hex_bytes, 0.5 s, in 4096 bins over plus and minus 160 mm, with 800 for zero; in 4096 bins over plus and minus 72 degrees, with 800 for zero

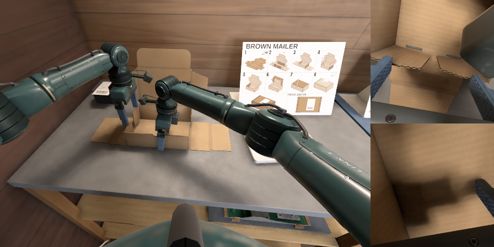R -82 459 429, -15 99 0, 10 1 100, 110. L -203 384 472, 0 100 -4, -7 -4 -100, 102. Base. Head 0 43. Camera 476, 0 68 73, 100 0 0

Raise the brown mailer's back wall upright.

8008008008008008000007FD84487684F7FD80265D800800800800800
